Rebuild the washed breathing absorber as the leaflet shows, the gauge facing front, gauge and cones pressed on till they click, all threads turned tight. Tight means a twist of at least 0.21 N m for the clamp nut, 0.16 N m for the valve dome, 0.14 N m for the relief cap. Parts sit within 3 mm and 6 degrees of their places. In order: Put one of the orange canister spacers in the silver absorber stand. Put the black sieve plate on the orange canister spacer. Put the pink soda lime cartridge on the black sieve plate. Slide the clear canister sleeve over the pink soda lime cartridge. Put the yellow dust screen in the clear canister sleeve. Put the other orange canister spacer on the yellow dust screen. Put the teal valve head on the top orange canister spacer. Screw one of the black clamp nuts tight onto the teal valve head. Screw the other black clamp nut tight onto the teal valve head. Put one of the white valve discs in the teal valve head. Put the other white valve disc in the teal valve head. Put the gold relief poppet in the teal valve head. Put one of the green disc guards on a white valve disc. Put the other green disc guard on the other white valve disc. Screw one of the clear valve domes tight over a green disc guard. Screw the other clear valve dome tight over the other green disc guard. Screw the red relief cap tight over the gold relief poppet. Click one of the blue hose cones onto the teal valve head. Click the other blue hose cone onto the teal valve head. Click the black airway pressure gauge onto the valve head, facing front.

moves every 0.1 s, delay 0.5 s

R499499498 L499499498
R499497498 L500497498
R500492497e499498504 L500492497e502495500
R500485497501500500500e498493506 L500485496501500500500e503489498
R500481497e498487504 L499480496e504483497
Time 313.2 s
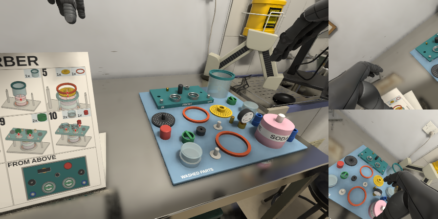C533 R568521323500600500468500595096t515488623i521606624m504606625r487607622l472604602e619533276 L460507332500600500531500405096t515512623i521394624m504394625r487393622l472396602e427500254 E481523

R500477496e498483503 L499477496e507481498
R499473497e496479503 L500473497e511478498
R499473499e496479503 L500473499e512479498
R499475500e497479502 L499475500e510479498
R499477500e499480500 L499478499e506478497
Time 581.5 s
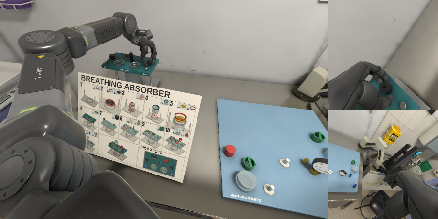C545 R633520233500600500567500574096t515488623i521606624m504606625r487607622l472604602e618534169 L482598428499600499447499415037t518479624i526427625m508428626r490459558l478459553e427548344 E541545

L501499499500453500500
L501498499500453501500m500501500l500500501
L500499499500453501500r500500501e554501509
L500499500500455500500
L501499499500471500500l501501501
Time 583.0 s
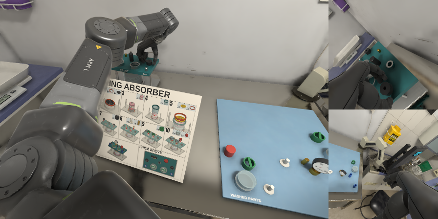C545 R633520232500600500567500574096t515488623i521606624m504606625r487607622l472604602e618534169 L482598428500600500589500455041t515482624i524425626m507425625r490460566l479461560e463544350 E541545

Lt500496500i500505500m500504500
L499499499500502500500t500496500i499500500m500499500
L499499499500513500500t500496500m500499500
L500499499500527500500t500496500e464490497
L499498498500534499500t500496499i500503499m500502499
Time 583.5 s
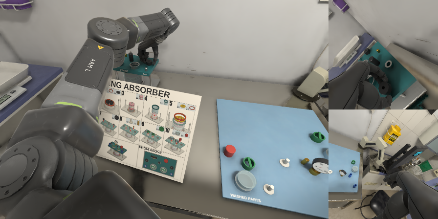C545 R633520233500600500567500574096t515488623i521606624m504606625r487607622l472604602e618534169 L483598429500600500589500455031t515477624i524432625m507430625r490460566l479461560e463544350 E541545

L498498498500535499500t501482494i499510497m499509497r500500498l500500498
L498499499500535499500t502469487i498518495m499517494r500500497
L499499500500535500500t502461481i497522493m499519492l501500497
L499498500500535500500m500517493r500500497e469503491
L500498500500534499500t497462482r500500497l501499497
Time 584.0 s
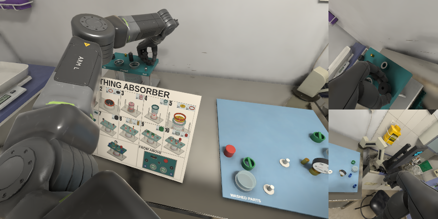C545 R633520232500600500567500574096t515488623i521606624m504606625r487607622l472604602e617534168 L483598429499600500574500433026t516472625i523432625m507430625r490460566l479461560e455542349 E541545

L499498500500534499500t495464482m501516493
L498498499500535499500t493464482i499519493r500500497l500500498
L498498499500535499500t491465483r500500497l500500498
L499498499500534499500t488466483l500500498
L499498499500527499500t487466483r499499497l500499498
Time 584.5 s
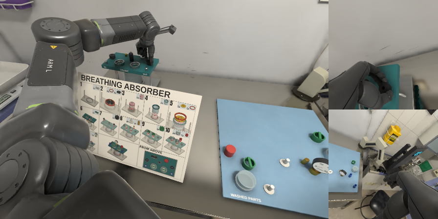C545 R633520233500600500567500574096t515488623i521606624m504606625r487607622l472604602e618534169 L483599429499600499518499402019t523469623i522435625m505434624r490460563l479461556e436543346 E541545

L499498500500518500500
L499498500500513500500t485466483l500499499e503499502
L499498500500512499500
L497498500500512499500t484466482i498516494m501515493r500498499l500499499
L498498500500512500500
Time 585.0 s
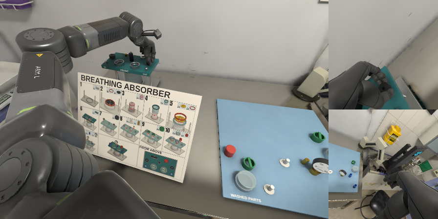C545 R633520233500600500567500574096t515488623i521606624m504606625r487607622l472604602e618534169 L483599428500600500458500409017t527467623i523435625m505435624r491460559l479460553e427547343 E541545

L498498500499513500500
L497499501500498500500t497467483i497511495m499516493
hold
hold
Lt499466483i498512496m499520492
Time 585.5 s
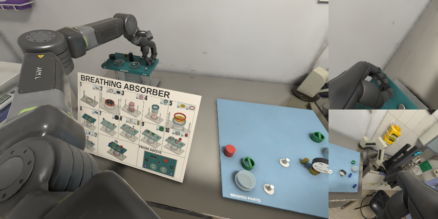C545 R633520233500600500567500574096t515488623i521606624m504606625r487607622l472604602e618534169 L483599428500600500438501421014t526466623i525439624m505435624r490458556l478459551e427548344 E541545

hold
L495499503
L495498503t498469484
L494493503t497475488i498506497m501516494
L494485504t496481492i499501499m502513495
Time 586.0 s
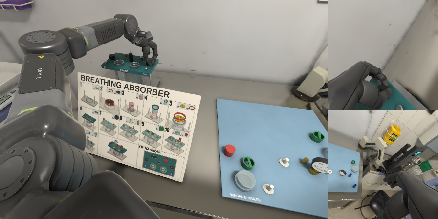C545 R633520233500600500567500574096t515488623i521606624m504606625r487607622l472604602e618534169 L484599428500600501437501423010t522464623i523444622m506434624r490457556l478458551e427548344 E541545

L495480504t495485494i499499500m502512495
L495476504t494489496m501510496
L494483502t493491497i499501500m499508497
Lt496512504i501495502m500497503r500502510l501502509
Lm500496504
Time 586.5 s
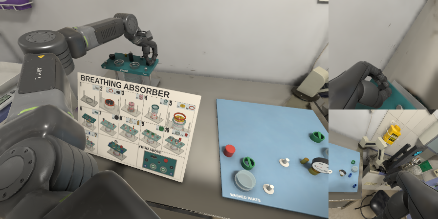C545 R633520233500600500567500574096t515488623i521606624m504606625r487607622l472604602e617534169 L484598427500600500436500423007t522462623i523446623m505434625r490457556l478458551e427548344 E541545

hold
L501499499r500500502l500500502
hold
hold
L502498497
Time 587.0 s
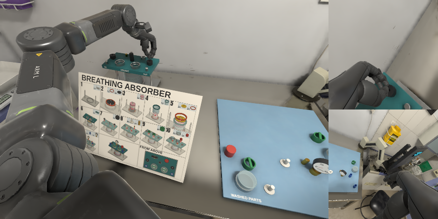C545 R633519233500600500567500574096t515488623i521606624m504606625r487607622l472604602e618534169 L484592428500600500437501422002t516459622i523442624m506442623r490459561l479460555e428547344 E541545

L504498495
L504498496
hold
hold
hold
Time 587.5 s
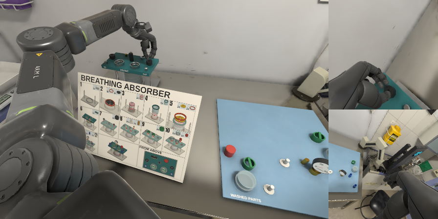C545 R633520233500600500567500574096t515488623i521606624m504606625r487607622l472604602e618534169 L484592428500600500437500422012t515467624i524440625m506439626r490460566l479461560e428547344 E541545

Lt500503500i500497500m500497500
L500499499500497500500t500509500i500491500m500491500
L500499499500483500500t500514500i500486500m500486500
L499499499500468500500t500513500i500487500m500487500
L500499498500460500500
L501498499500456500500
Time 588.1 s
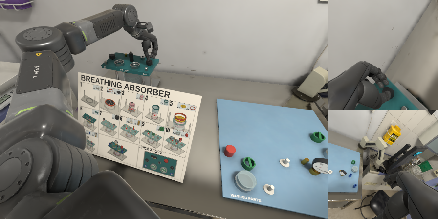C545 R633520233500600500567500574096t515488623i521606624m504606625r487607622l472604602e618534169 L485592427500600500437500422013t515467624i524439625m506439626r490460566l479461560e428546343 E541545

L501498499500454500500e522487507
L501499500500452500500
L501498500500451500500
L500499499500452501500
L500499499500452501500e552495508
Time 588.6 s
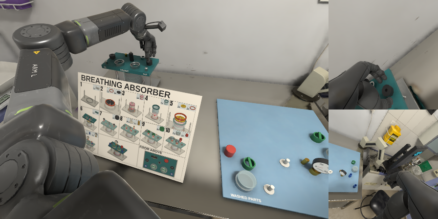C545 R633520233500600500567500574096t515488623i521606624m504606625r487607622l472604602e618534169 L485592427500600500480500402043t515482624i524424625m506424626r490460566l479461560e427545343 E541545

L500500499500453500500
L500499498500462500500
L500500497499480500500
hold
hold
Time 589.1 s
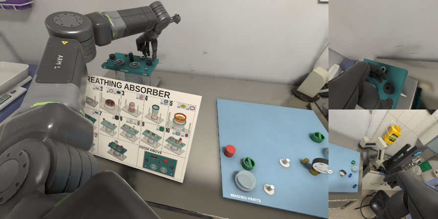C545 R633520233500600500567500574096t515488623i521606624m504606625r487607622l472604602e618534169 L485591427500600500563500422044t515483624i524423625m506423626r490460566l479461560e444540348 E541545

hold
hold
hold
L500501501
L498502502
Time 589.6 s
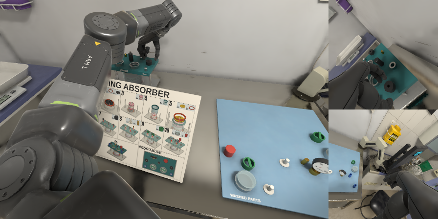C545 R633520232500600500567500574096t515488623i521606624m504606625r487607622l472604602e617534168 L484592427500600500590500457044t515483624i524423625m506423626r490460566l479461560e463541349 E541545

L496503502
L496503501
L496503501
L496503502
L498504501
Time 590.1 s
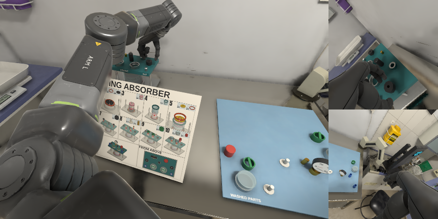C545 R633520233500600500567500574096t515488623i521606624m504606625r487607622l472604602e618534169 L484592427500600500590500456044t515483624i524423625m506423626r490460566l479461560e464541349 E541545

L499505500
L500505499
L499504499
L499504499
L499505499
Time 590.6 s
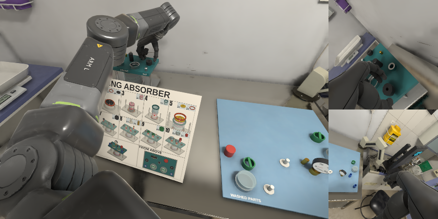C545 R633520233500600500567500574096t515488623i521606624m504606625r487607622l472604602e618534169 L483594429500600500590500457044t515483624i524423625m506423626r490460566l479460560e464543350 E541545

L499504499
hold
hold
hold
hold
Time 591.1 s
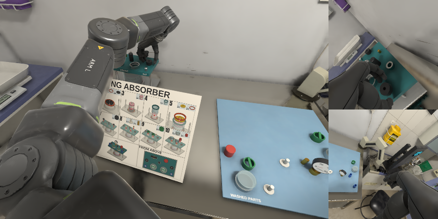C545 R633520233500600500567500574096t515488623i521606624m504606625r487607622l472604602e618534169 L483598429500600500590500456044t515483624i524423625m506423626r490460566l479461560e464544350 E541545

hold
L499498499
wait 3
L499499499t500494500i500504500m500505500
hold
L499499499500501500500i500504500m500505500
Lt500496500i500504500m500505500
Lt500497500i500504500m500505500
L499499499501501500500t500497500i500504500m500506500
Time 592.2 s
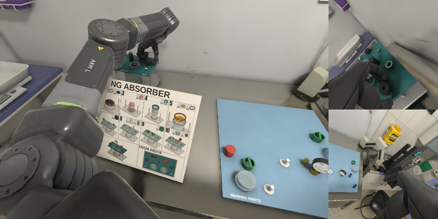C545 R633520233500600500567500574096t515488623i521606624m504606625r487607622l472604602e618534169 L483598429500600500590500456044t515483624i524423625m506423626r490460566l479460560e464545350 E541545

L499499499500509500500t500496500i500504500m500506500
L499499499500522500500t500499500i500504500m500500499e469490497
L499499499500531500500t499501500i500504500
L500499498500535500500t499499500i500499500m500502499
L500499499500535500500t501485496i499505498m500510497r500500499l500500499
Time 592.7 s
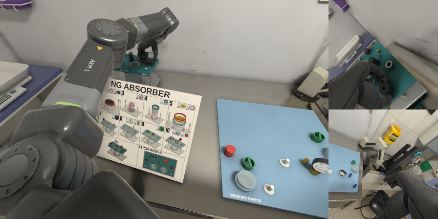C545 R633520233500600500567500574096t515488623i521606624m504606625r487607622l472604602e618534169 L483598429500600500590500455029t515475624i524430625m506432626r490460566l479461560e463545350 E541545

L500499499500535499500t502475492i498511497m500514496r500500497l500500497
L499499499500535499500t501480494i499508498m500510497
L500498499500535500500t498477493i499510498m500511496r500500497
L500498500500535500500t495473490i499512496m500511495r500500497l501499498e477503492
L502499500500536499500t496470489i498516495m500512495l501499498
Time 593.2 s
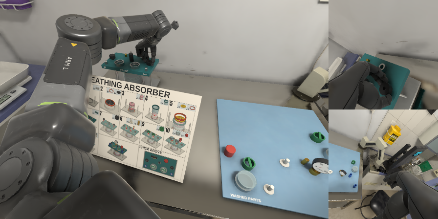C545 R633520233500600500567500574096t515488623i521606624m504606625r487607622l472604602e618534169 L483598429499600500559500419027t515475625i524433625m506433625r490460566l479460560e448542349 E541545

L503499499500535499500t496467486i498518494m500512494r500500497l501499498
L504498499500536499500t493464484i498521493m500513494l500500498
L504498499500532500500t491463483i499523492m500514493r500499497l500500498
L505498498500522500500t489464483l500500498
L505498498500515499500m500513493r500499498l500499498
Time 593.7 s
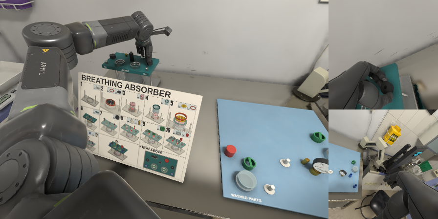C545 R633519233500600500567500574096t515488623i521606624m504606625r487607622l472604602e619534169 L482598429499600500499500400021t522472624i523433625m506439624r490460561l479460556e432544345 E541545

L505498497500513499500t487463482
L501498498500499500500m500512493r499499499l500499499
Lt486463482
hold
Lt485463482r500499499l500500499
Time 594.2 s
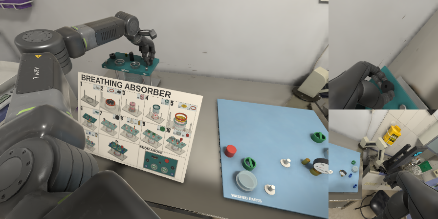C545 R633519232500600500567500574096t515488623i521606624m504606625r487607622l472604602e619534168 L482598429500600501451501413019t526471624i523432625m506441624r490459558l479459553e427548343 E541545

hold
hold
L502499499500508500500
L502498499500516500500
L502498499500514500500
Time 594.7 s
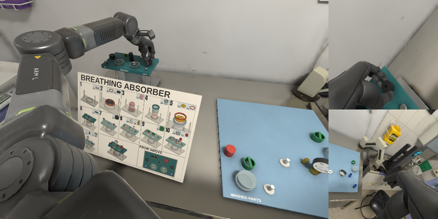C545 R633519233500600500567500574096t515488623i521606624m504606625r487607622l472604602e618534169 L481598429500600501451501413020t524471624i524432625m506440624r490458557l478458552e426548343 E541545

hold
hold
hold
L502498499499507500500
L502498499499512501500
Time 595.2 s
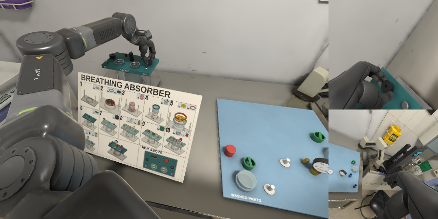C545 R633519233500600500567500574096t515488623i521606624m504606625r487607622l472604602e618534169 L481598429500600501440501420020t522471624i524432626m506440624r490457556l478458551e426549343 E541545

L502498499500510500500
hold
L502498498500502500500i498522492m500512494
hold
hold
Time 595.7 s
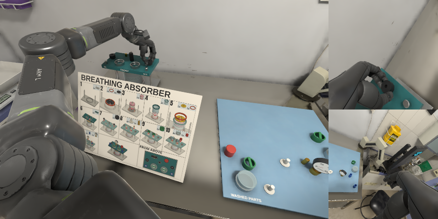C545 R633519233500600500567500574096t515488623i521606624m504606625r487607622l472604602e618534169 L481598430500600501435501424020t522471624i524432626m506440624r490457556l478458551e427549343 E541545

Lt493470488i498517495m500509496
L502497498t495490498i499506499m500503499
L502490498t500501500i499500500m500499500
L502483499t500501500i499499500
L502478499499501500500t500501499i499498499m500498499
L500482498t500501499i500497500m500497500
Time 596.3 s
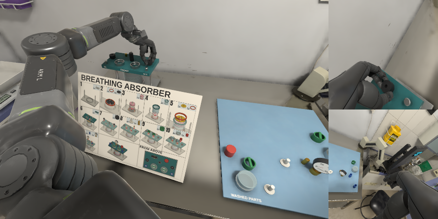C545 R633519233500600500567500574096t515488623i521606624m504606625r487607622l472604602e618534169 L481598430500600501432501427020t522471624i526431626m506440624r490457556l478458551e428550344 E541545

L499490498t497507500i499493500m500489501r500500503l501502504
L499496499499500500500t495508501m500489501r500501504l500501503
Lt495506501i499497500r500502507l501502506
Lt496503500i500501500m500496500r500501504
Lr500499503l500500503
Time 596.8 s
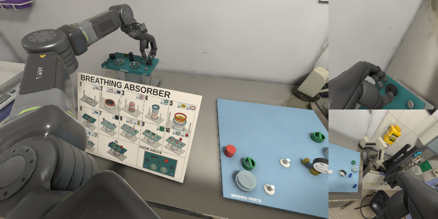C545 R633519233500600500567500574096t515488623i521606624m504606625r487607622l472604602e618534169 L482592429500600500430500428024t522473624i525430625m506438624r490457556l478458551e429548344 E541545

Lr500500502l500500502
Lt499500500r500500502
hold
L501499499r500501501l501500501
Lr500501501
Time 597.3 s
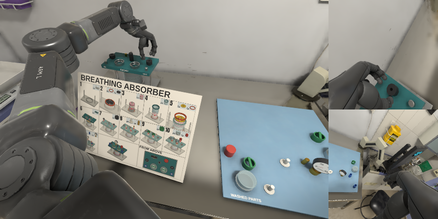C545 R633519233500600500567500574096t515488623i521606624m504606625r487607622l472604602e618534169 L482591429500600499430499428040t516481625i524425626m506426625r490459562l479461557e430548344 E541545

L500499499
Lr500500501l500500501
Lt500501500i500499500r500500501
Lt500507501i498491501m500508497
Lt500518501i495480501m499522480
Lt500526500i493474499m500529460
Lt500524498i494478497m501521455
Li496488497m501507472
Lm500501489
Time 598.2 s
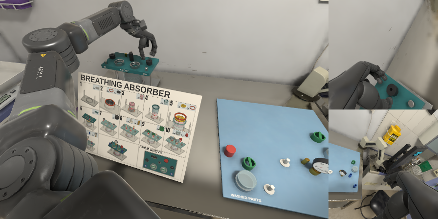C545 R633519233500600500567500574096t515488623i521606624m504606625r487607622l472604602e618534169 L482591429500600499430499428040t515481624i524425626m506426625r490459566l479461560e430548344 E541545

Lm500500496
hold
L501494498t500491501i499505501
L504485496t500485502i499511502
L513484488t500485501i500512501e497491498
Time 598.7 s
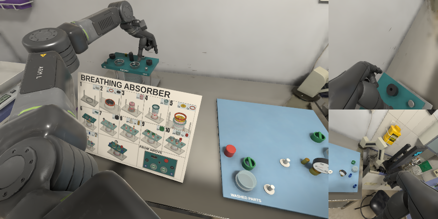C545 R633519233500600500567500574096t515488623i521606624m504606625r487607622l472604602e618534169 L482591429500600499430499428069t515510624i516395624m506456578r490460566l479461560e430548344 E541545

L526492476t500488500i500513500
L536499468t500490500i500511500
L540504464t500488500i500512500
L540505464t500487500i500513500
L540505464t500490500i500512500e502495500
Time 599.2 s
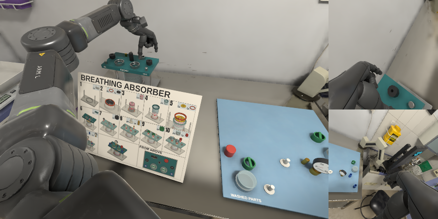C545 R633519233500600500567500574096t515488623i521606624m504606625r487607622l472604602e618534169 L483587428500600499430500428057t515501625i515402625m506456574r490460566l479461560e430547344 E541545

L541505465t500498500i500504500
L541505464t501485497i502516497m500500498r500500498l500500498
L540506464500500500500t500499500i500503500m500500501r500501500l501500500
L540505465t501491498i501510498m500501500r500500499l500500499
L541505464t500505501i499495501m500500501r500500501l500500501e520492506
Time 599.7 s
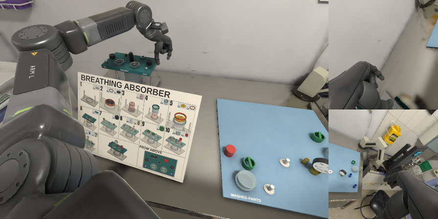C545 R633519233500600500567500574096t515488623i521606624m504606625r487607622l472604602e618534169 L502588411500600500430499428029t515483625i515422625m506456574r490460566l479461560e427545343 E541545

L540506464e524489506
L540505464
L540505465
L540505464
L539506465
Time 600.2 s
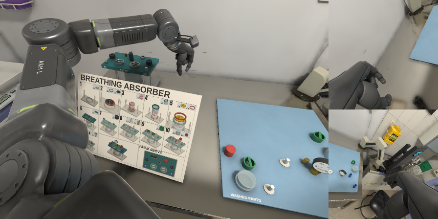C545 R633519233500600500567500574096t515488623i521606624m504606625r487607622l472604602e618534169 L524591392500600500430500428014t516474624i516434624m506457574r490460565l479461559e433543345 E541545

L538506464500501500500e537491502
L537505462
L535504460
L532505457
L529506456e537497496
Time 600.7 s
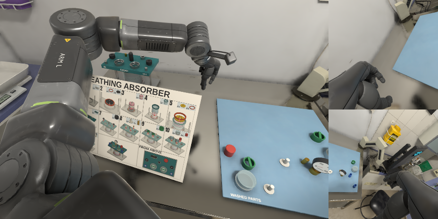C545 R633519233500600500567500574096t515488623i521606624m504606625r487607622l472604602e618534169 L545595372499600500430499428021t515478624i515429625m506457574r490460566l478461560e448539348 E541545

L526505454e538495493
L523505453e536496492
L520505451e536498490
L517505450e536498488
L514505449e536498486
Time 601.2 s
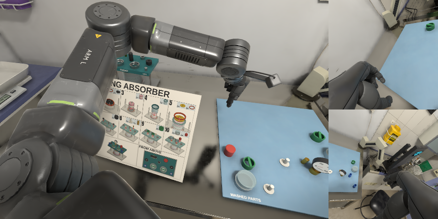C545 R633519233500600500567500574096t515488623i521606624m504606625r487607622l472604602e617534169 L564598351499600500430499429021t515478624i515429625m506457574r490460566l478461560e468536348 E541545

L512504448e534497485
L511505448e536500482
L510508451e535502481
L509512454
L507517462500500499500
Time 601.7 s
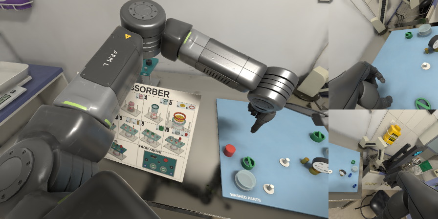C545 R633520233500600500567500574096t515488623i521606624m504606625r487607622l472604602e617534169 L576602324499600500430499429021t515478624i515429625m506457574r490460566l478461560e488534343 E541545

L505525471
L503531479
L502535487500501500500e517519490
L500533493
L499526497
